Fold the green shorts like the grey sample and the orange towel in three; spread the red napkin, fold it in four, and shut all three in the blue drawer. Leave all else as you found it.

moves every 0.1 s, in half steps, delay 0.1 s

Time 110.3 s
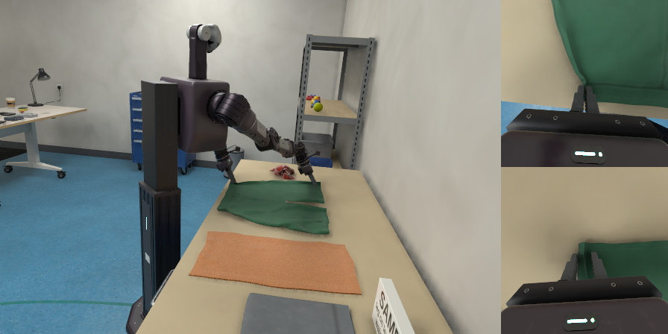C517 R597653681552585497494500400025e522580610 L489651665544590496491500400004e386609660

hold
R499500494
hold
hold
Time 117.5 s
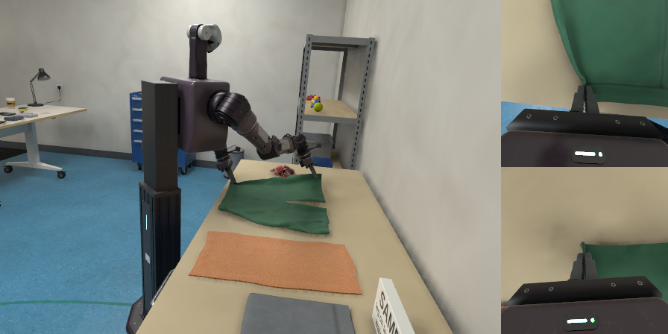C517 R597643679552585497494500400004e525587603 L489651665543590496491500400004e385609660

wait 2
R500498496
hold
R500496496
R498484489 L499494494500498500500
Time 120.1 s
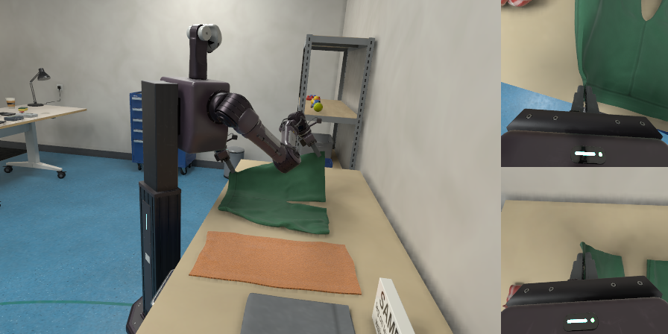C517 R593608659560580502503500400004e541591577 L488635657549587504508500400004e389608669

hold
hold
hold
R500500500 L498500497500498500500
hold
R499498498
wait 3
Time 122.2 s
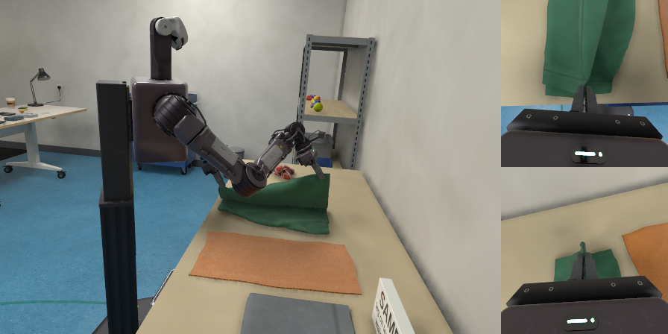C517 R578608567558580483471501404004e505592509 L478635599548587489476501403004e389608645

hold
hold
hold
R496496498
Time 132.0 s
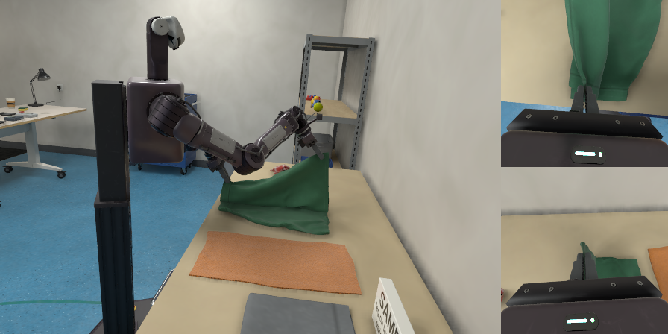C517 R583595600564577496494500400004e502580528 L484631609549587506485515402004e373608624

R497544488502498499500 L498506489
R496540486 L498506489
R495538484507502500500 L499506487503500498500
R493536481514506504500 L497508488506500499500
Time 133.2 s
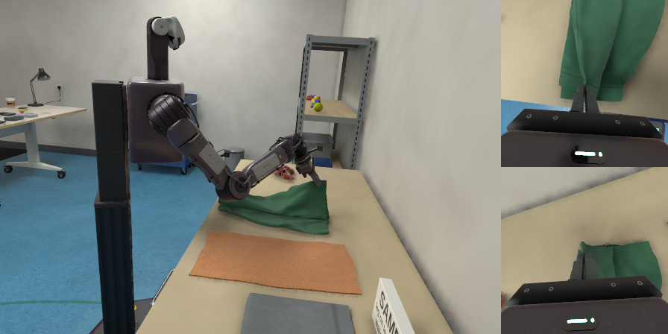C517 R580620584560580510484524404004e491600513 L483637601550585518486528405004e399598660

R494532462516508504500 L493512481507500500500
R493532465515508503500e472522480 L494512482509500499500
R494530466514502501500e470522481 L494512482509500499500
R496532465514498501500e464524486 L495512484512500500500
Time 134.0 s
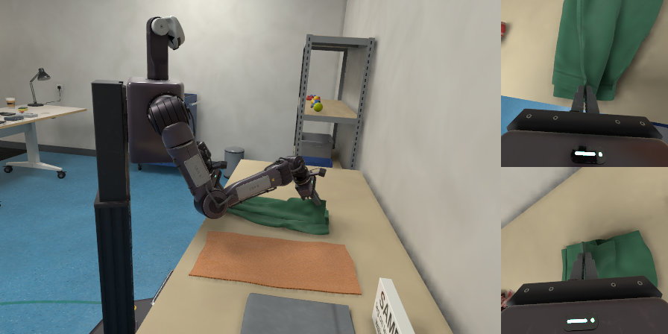C517 R578635569557578526480544413004e475612505 L481643594551580532487544411004e418601657

R492530467513498499500 L496512486513498499500
R491530466513498499500 L495512484513498499500
R492530467514498501500 L495512484513500499500
R494528466514498501500 L496512486513500499500
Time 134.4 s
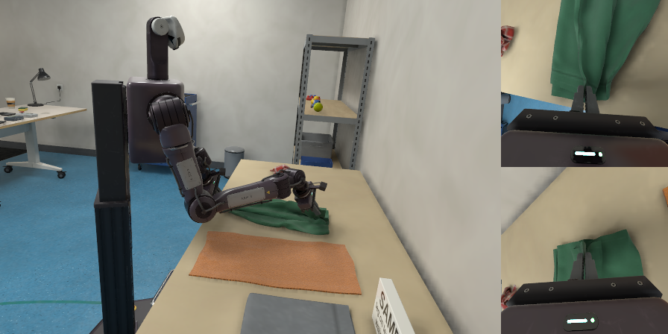C517 R577642561556575536482553417004e466615505 L481645591551576541488553416004e424604652

R494528466513496499500 L497514488513500499500
R493526469513496499500 L497512488512500500500
R496516481 L497506490507500500500
R497506495503500501500
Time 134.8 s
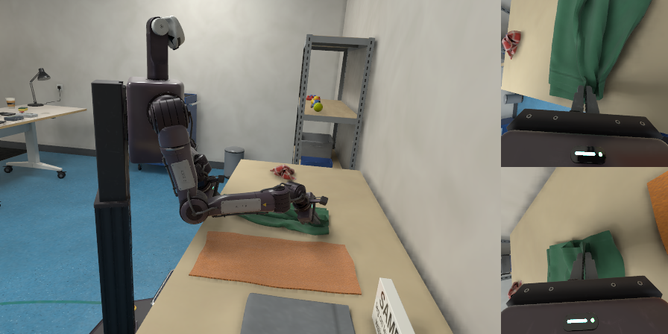C517 R576648554555570544484561423004e461616506 L480648588551572548488561422004e429606646

hold
hold
hold
hold
R497498488 L497500495
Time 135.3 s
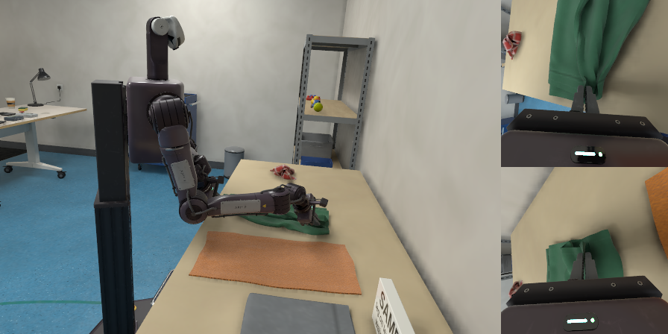C517 R576648555555570545484562423004e461617506 L480648588551571548488561422004e429606645

R494498478498502501500 L495502491
R495500480 L495502491501500497500
R496500486500500500510 L497500495501500497507
R499498494500500500507 L499500498
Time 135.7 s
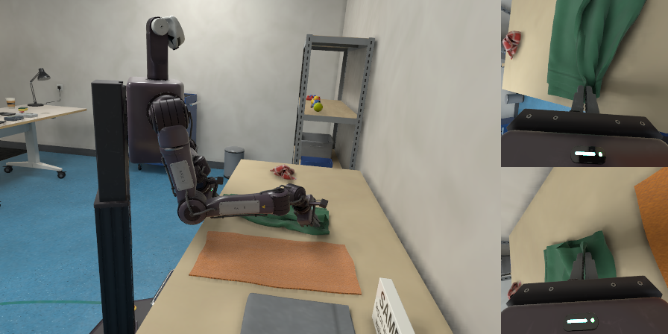C517 R575649551555571544483561423004e460617505 L480649587552571548488561422004e430607645

hold
hold
hold
hold
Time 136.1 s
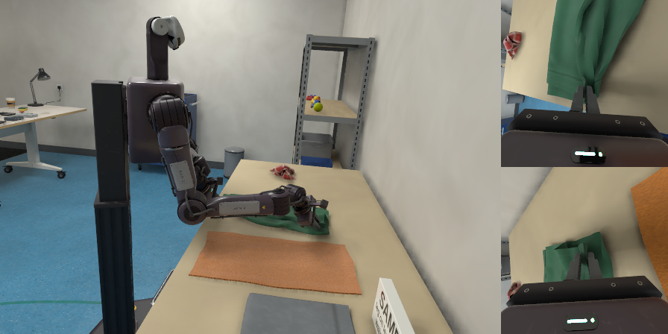C517 R575649550555571544483561423014e460617505 L480649586552571548489562422011e430607644

hold
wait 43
R497498499499500498510 L497500499500500500510
hold
hold
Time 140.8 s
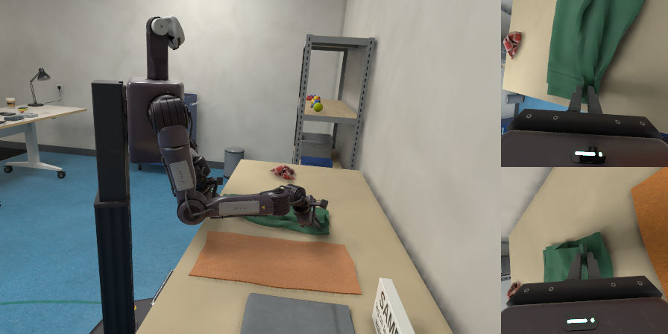C517 R575649550555571543483561423011e460617505 L480649586552571548488562422011e430607644

L498498501
hold
hold
R498498501500500500511 L497500499500500500510
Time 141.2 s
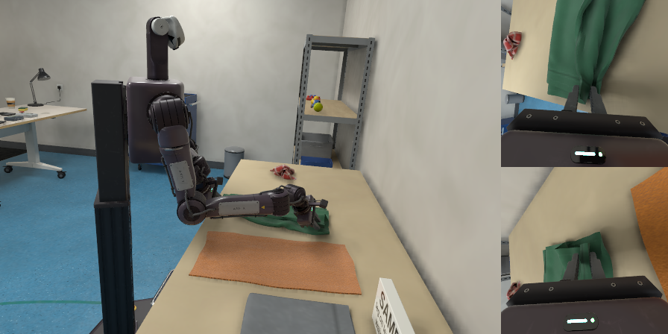C517 R575649550555571543483561422021e460617505 L480649586552571548488562422021e430607644

hold
R497498499 L497498499
R496492493 L497494495493500500500
R492484486 L497486490488500500503
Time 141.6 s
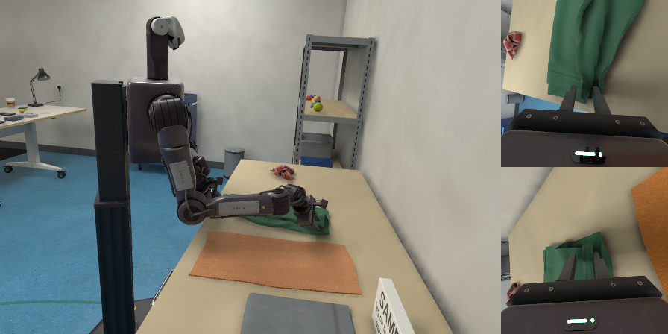C517 R575648550555571543483561422032e460617505 L480649586552571548488561422031e430607644

R486476476 L495478487487500501500
R480470470500500500504e496500498 L494472485487502501500
R479464473 L494470485487502501500
R479462473498500501507 L496472489487500501505
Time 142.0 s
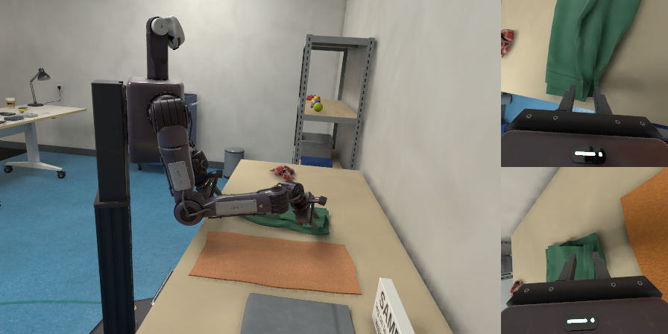C517 R572643545555571543483561422032e458617505 L479644583552576540487552416034e427607645

R477460476488502500500 L498476497487500501500
R473458478478504499506 L500480507488500500500
R466456481472506500500 L500480516488500500500
R460452484472506500503 L503478524488502500506
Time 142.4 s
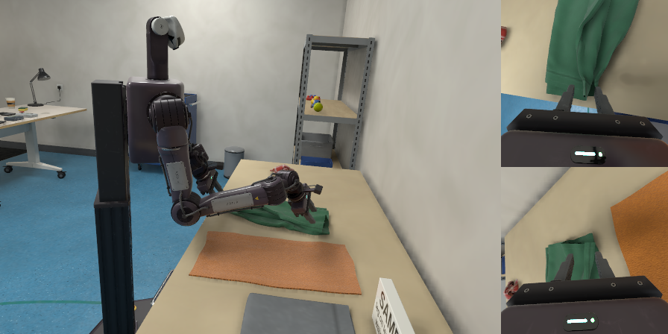C517 R567634539557575534481552416041e456618505 L479639583551580532487544411039e423607647

R455446487472506500500 L505480532487502501500
R454446490474504499500 L506482534488500500500
R471466494486502499500 L503488521493500500500
R489490497
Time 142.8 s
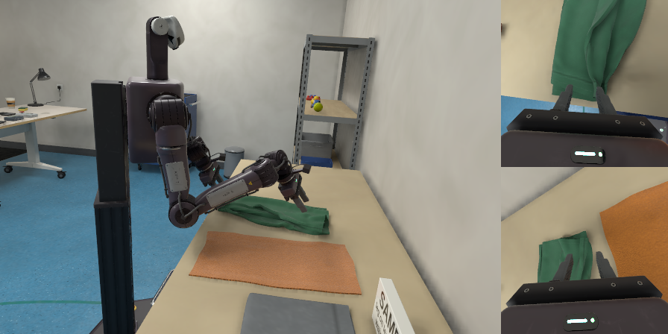C517 R558623537558580516478535409044e454618501 L480635590551583524486535407045e414604654

hold
R501500497500500500500
hold
hold
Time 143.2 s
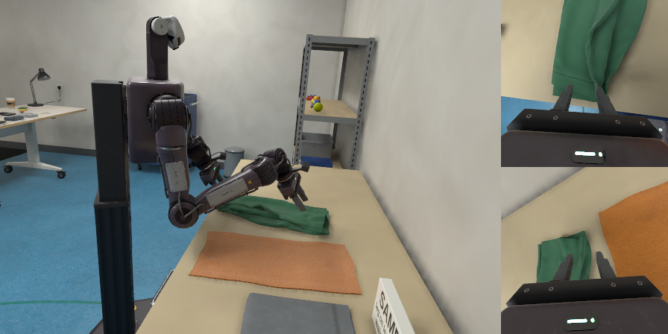C517 R558623536558580516478534409044e454618501 L480634590551583524486535407045e413603655

R497498502
hold
R498498501
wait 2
L506500503500512504500
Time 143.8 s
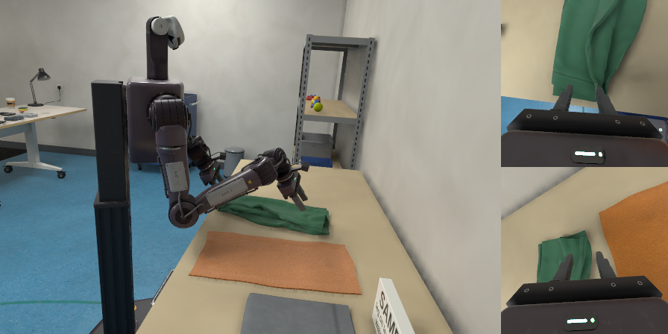C517 R557623537558580516478534409044e454618501 L480634590551583524486535407045e413603655

L514502508499524510503
L518504510500528512500
L517502509500528512504
L518502508500528512500
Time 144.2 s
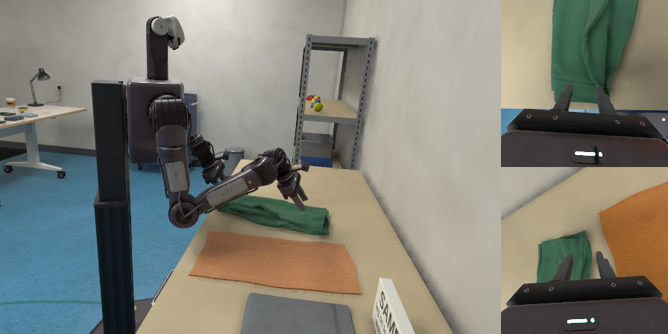C517 R557623537558580516478534409044e454618501 L483635591548586516471533410045e404605652

L519502509502530511500
L518502510502530511500
L516502511502528511503
L518502510502528511500
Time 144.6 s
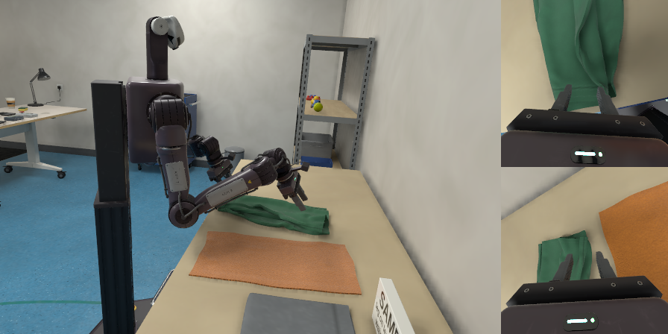C517 R557623537558580516478534409044e454618501 L487636594542591506449529419049e390613633

L518502510502528511500
L516504511502530511500
L516504511500530512503
L515502510500528512500
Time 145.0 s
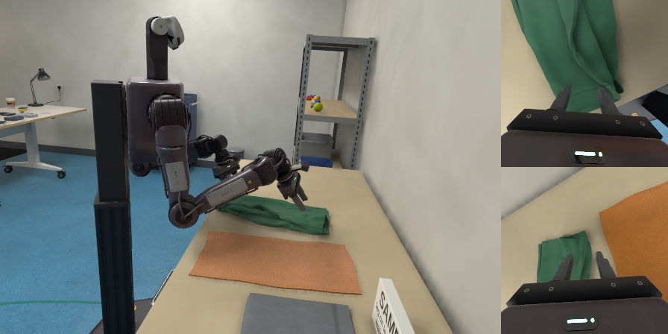C517 R557623537558580516478534409044e454618501 L492637596534594497430524433052e389616606

L515500510502526511500e547502449
L509500507501516506500e527504491
R498498501 Le504504523
Le495504535
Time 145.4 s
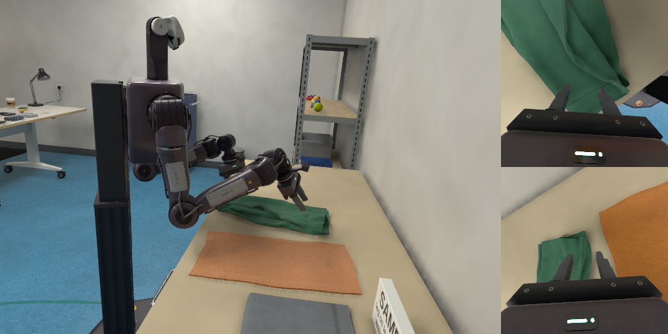C517 R558623537558580516478534409044e454618501 L495637598526596492417517446055e397617594

Le497504534
L502498503501506502500e509506520
L510500508500518507500e533504492
L515502510500526512503e548502474
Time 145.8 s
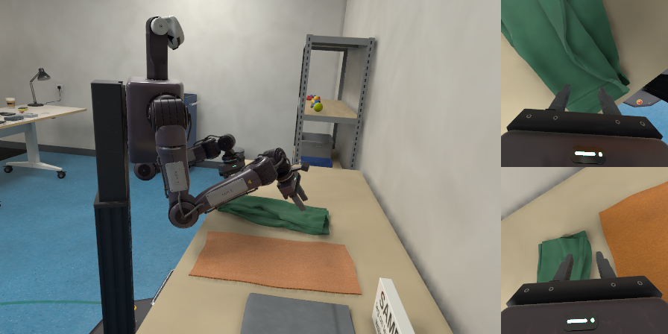C517 R557623537558580516478534409044e454618501 L495637598525596492416517448055e397617600

L515502510500528512500e553500476
L512502509501522509500e542502492
L505500504500512504500e520502511
Le506504522
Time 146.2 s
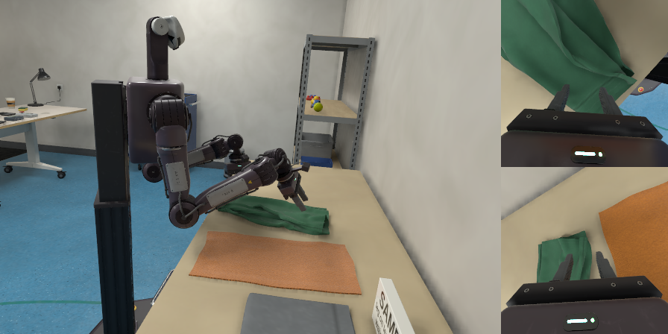C517 R558623537558580516478534409044e454618501 L499638600515598488407510465058e407618596

L498498504500502500500e505504520
L506500506500512504500e525500504
L513502511499524510503e544498493
L516502511500528512500
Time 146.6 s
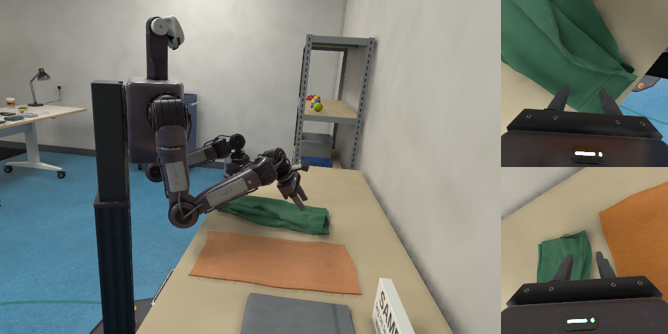C517 R557623537558580516478534409044e454618501 L499638601512598487405508471058e409618599

L516504511500524512500e545498506
L514518508500514507500e527498514
L511530503
L510536501
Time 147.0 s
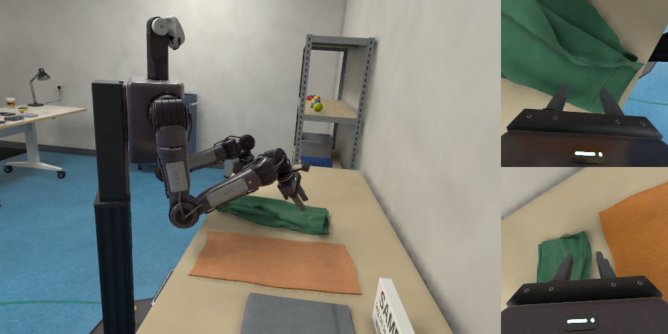C517 R558623537558580516478534409044e454618501 L503640603502599485401500487061e418618600

L512538500
L513538499
L511532496
L505518485
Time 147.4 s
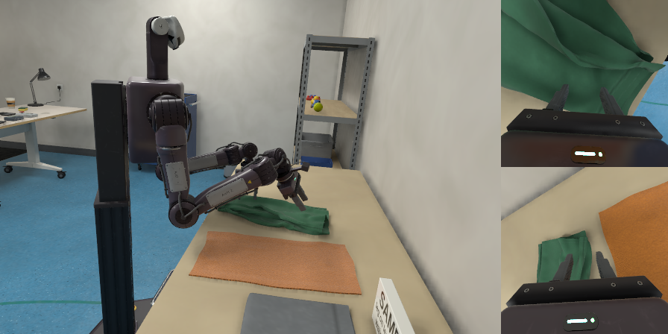C517 R557623537558580516478534409044e454618501 L506649603501599485401500487061e418618600

L498504473
L492498467
L493498469
L495500468
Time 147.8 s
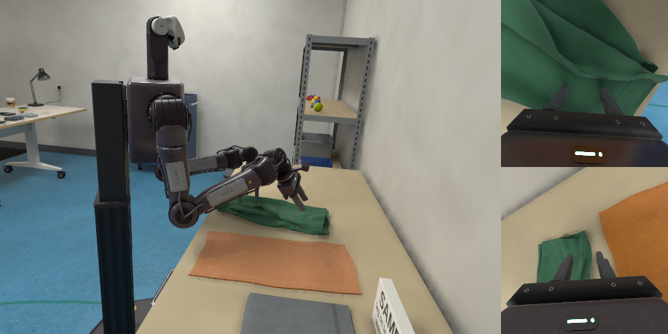C517 R558623537558580516478534409044e454618501 L507651598502599485401500487061e418618599

L495500468
L493498469
L493498469
L493498469
